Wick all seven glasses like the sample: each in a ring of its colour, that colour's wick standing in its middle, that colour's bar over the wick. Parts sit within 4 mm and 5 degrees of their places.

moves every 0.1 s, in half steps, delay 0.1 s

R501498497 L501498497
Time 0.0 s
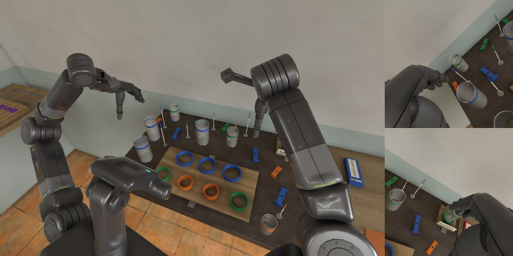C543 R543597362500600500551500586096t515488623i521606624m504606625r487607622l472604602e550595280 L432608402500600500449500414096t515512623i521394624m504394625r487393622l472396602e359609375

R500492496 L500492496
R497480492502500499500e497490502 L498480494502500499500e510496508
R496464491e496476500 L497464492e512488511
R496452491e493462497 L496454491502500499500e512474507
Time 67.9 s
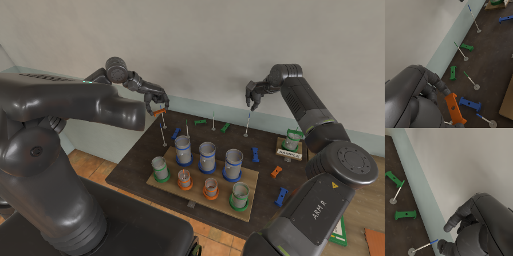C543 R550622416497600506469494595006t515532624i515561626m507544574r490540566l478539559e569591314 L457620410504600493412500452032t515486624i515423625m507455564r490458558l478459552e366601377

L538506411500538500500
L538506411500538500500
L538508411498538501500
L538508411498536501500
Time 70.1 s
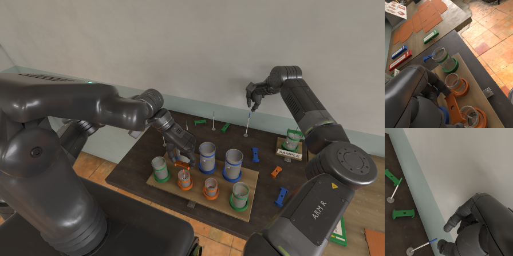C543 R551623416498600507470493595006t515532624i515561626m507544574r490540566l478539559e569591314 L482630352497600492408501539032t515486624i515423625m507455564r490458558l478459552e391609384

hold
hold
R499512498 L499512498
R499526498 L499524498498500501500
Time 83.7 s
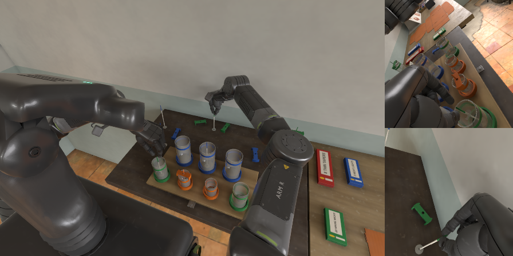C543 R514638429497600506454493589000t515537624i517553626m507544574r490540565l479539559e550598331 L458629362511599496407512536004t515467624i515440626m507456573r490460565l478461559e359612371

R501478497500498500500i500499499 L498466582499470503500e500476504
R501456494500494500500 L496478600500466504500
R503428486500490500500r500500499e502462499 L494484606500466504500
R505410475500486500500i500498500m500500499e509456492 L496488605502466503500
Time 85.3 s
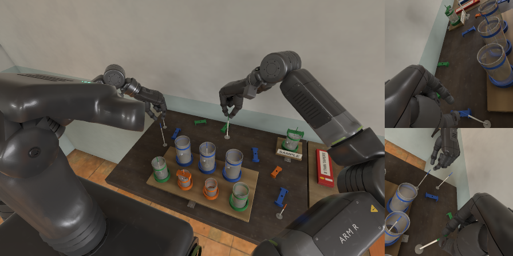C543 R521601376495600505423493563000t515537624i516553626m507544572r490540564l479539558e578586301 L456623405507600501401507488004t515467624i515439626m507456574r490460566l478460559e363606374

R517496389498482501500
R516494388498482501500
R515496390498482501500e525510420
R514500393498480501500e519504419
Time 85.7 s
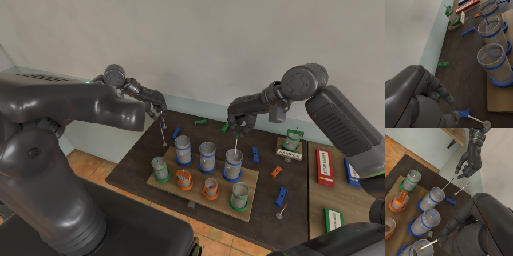C543 R525601353494600505415492552000t515537624i516553626m507544572r490540564l479539558e585589285 L456623405507600501401507488004t515467624i515439626m507456574r490460566l478460559e363606375

R514514400497482499500 L499498498500498500500
R511528414498484501500
R508536445498488501500
R503536472498490501500
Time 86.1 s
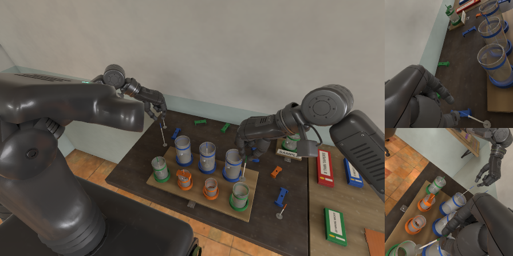C543 R527604334493600504409492541000t515537624i516553626m507544572r490540564l479539558e589591268 L456623405507600501401507487004t515467624i515439626m507456574r490460566l478460559e363606374

R499524491
hold
hold
L499498498
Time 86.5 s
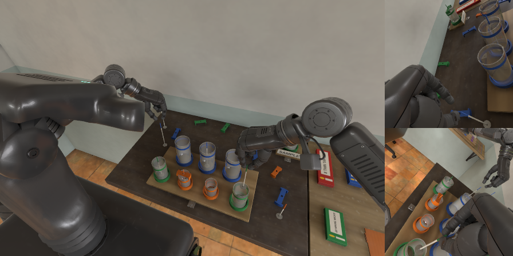C543 R528609333493600503408492538000t515537624i516553626m507544572r490540564l479539558e589594264 L456623405507600501401507487004t515467624i515439626m507456574r490460566l478460559e363606374

hold
hold
hold
R497500499 L497498499
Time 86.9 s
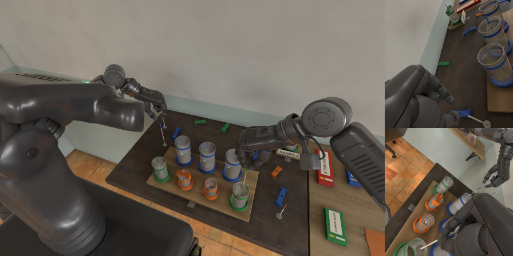C543 R528609333493600503408493538000t515537624i516553626m507544572r490540564l479539558e589594264 L456623405507600501401507487004t515467624i515439626m507456574r490460566l478460559e363606374

hold
hold
hold
R500510500498500501500 L499512498
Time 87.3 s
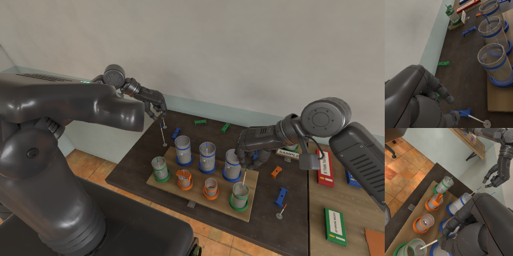C543 R527609333493600503408493539000t515537624i516553626m507544572r490540564l479539558e589594264 L456623405507600501401507487004t515467624i515439626m507456574r490460566l478460559e363606374

R499526503497500502500 L499526498
R498550501 L499532498
R499570498 L499526498
R501584497 L499520498
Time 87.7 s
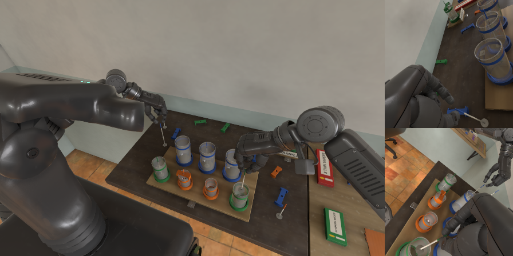C543 R527617333492600501408492539000t515537624i516553626m507544572r490540564l479539558e589596263 L456628405507600501401507487004t515467624i515439626m507456574r490460566l478460559e362608374

R501580497 L499512498
R499558498 L499506498
R499534498
R499514498
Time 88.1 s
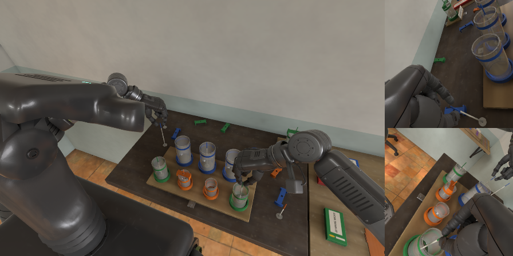C543 R528631333492600501408492539000t515537624i516553626m507544572r490540564l479539558e589600259 L456631405507600501401507487004t515467624i515439626m507456574r490460566l478460559e362609373

R499506498
R499502498
R499504498
hold
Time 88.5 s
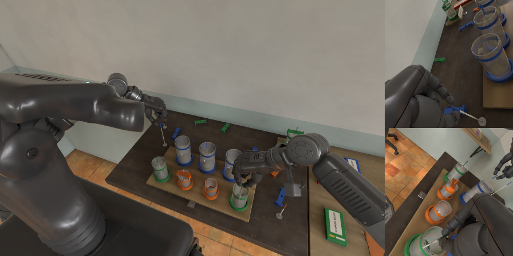C543 R528633333492600501408492539000t515537624i516553626m507544572r490540564l479539558e589601259 L456631405507600501401507487004t515467624i515439626m507456574r490460566l478460559e362609373

hold
hold
Rt500501500i500499500 Lt500496501i501506500
R499500498t500501500i500499500
Rt500499500i500501500 Lt500495500i501507500
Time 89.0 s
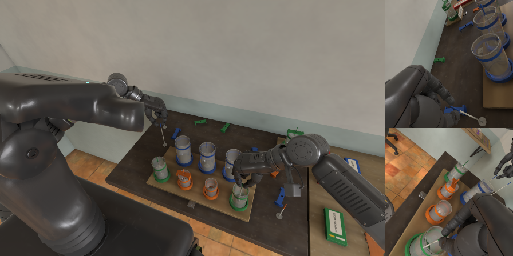C543 R528633333492600501408492539000t515537624i516553626m507544572r490540564l479539558e589601258 L456631405507600501401507487001t515465625i516442626m507456574r490460566l478460559e362609373

Rt500498500i500502500 Lt500494499i501506499
Rt500497500i500503500 Lt500494499
R500496500t500496500i499505500 Lt500498499
R500480500t500496500i499507500m500500501r500500501l500500501 Lm500500499r500500499l501500499
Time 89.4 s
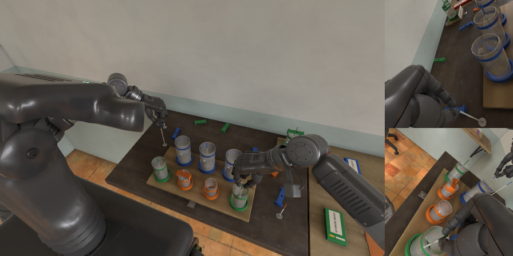C543 R527634333492600501408492539000t515535624i516555626m507544572r490540564l479539558e589601258 L456631405507600501401507487000t515461625i517446626m507456574r490460566l478460559e362609373

R503464498t500498500m500500502
R520458490r500500502
R541462483 L499494498m500500499
R565478475502500499500 L501478497
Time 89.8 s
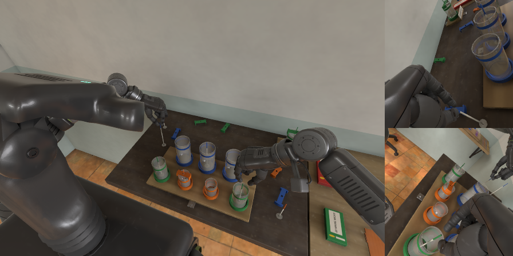C543 R530627332492600501408492539006t515532624i515561626m507544574r490540566l479539559e589600258 L456631405507600501401507487000t515462624i517447626m507456573r490460565l479460559e362609373

R582496469 L502456496
R592510465 L510430489
R590516466 L516412480
R580530470501500497500 L528404470
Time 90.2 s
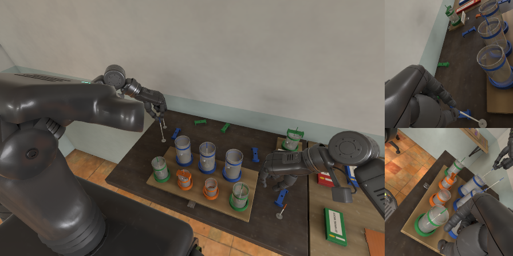C543 R547627326492600502408492539006t515532624i515562626m507544574r490540566l479539559e588598247 L457621404507600501401507487000t515462624i517447626m507456573r490460565l479460559e364607375

R563540476 L538408459e540454524
R536542486 L547416451
R516534495 L552422445
R503518498 L556432443
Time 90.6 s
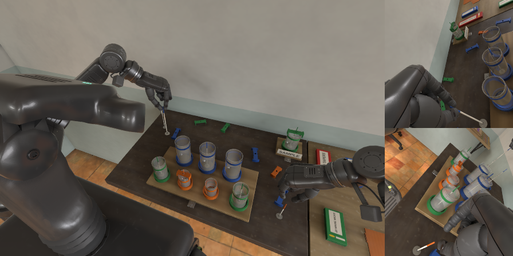C543 R559634322493600503408493539006t515532624i515562626m507544574r490540566l479539559e586596239 L464604396507600501401507487000t515462624i517447626m507456573r490460565l479460559e372598380

R500506500 L556440440
L551458446
L542480454
L527506471499502498500
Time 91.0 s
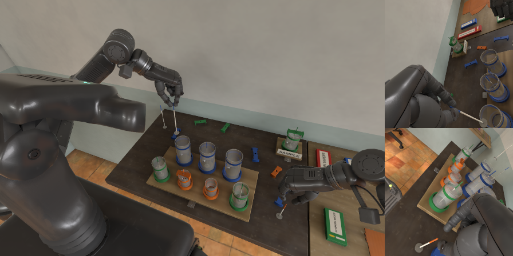C543 R559637322493600502408493539006t515532624i515562626m507544574r490540566l479539559e586597238 L477592383506600501401507487000t515462624i517447626m507456573r490460565l479460559e385590384

L512522485
L501520494
hold
hold
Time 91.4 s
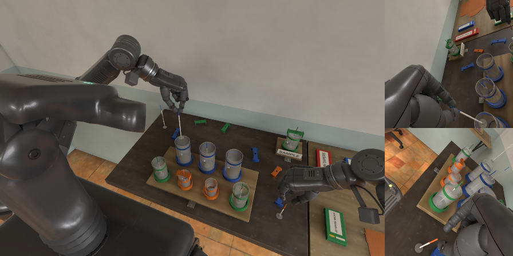C543 R559637322493600502408493539006t515532624i515562626m507544574r490540566l479539559e586597239 L480595380507600501401507488000t515462624i517447626m507456573r490460565l479460559e387591384

L497498499
hold
hold
L496498500
R496498500 L494500502
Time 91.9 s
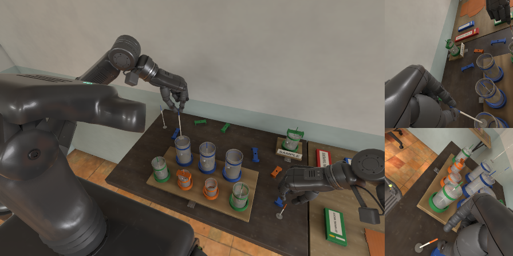C543 R559637322493600502408493539006t515532624i515562626m507544574r490540566l479539559e586597238 L480595380507600501401507488000t515462624i517447626m507456573r490460565l479460559e387591384

hold
L496498500
hold
hold
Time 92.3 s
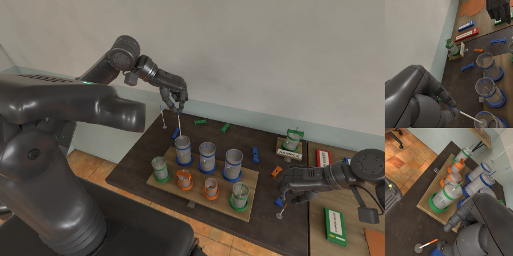C543 R559637322493600502408493539006t515532624i515562626m507544574r490540566l479539559e586597239 L480595380507600501401507488000t515462624i517447626m507456573r490460565l479460559e387591384

R497512499 L496510498502500499500
R496524498 L498526497502500496500
R496530498 L496550498e478526495
R497524499 L496566500
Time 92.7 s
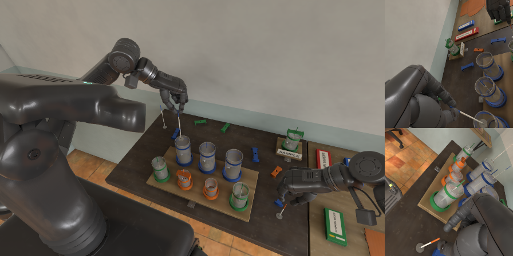C543 R559640322493600502408493539006t515532624i515562626m507544574r490540566l479539559e586597238 L480598380508600502401508488000t515462624i517447626m507456573r490460565l479460559e386593384

R498518501502500499500 L496576500
R497512499 L497578499
R497506499 L497578499
L497572499
